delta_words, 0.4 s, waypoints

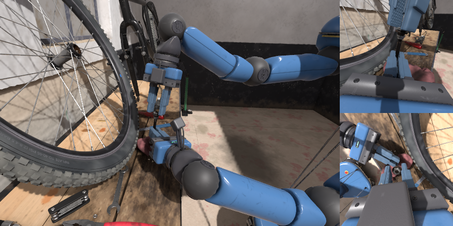R -33 215 501, -17 96 -21, -93 -9 36, 26. L -37 288 490, -48 3 88, 87 17 46, 7. Camera 373, 1 41 91, 100 -3 0

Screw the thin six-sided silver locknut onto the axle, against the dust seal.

R right 2 down 1 away 3 tipaway 5 ccw 1 tipright 2 L right 0 close 7
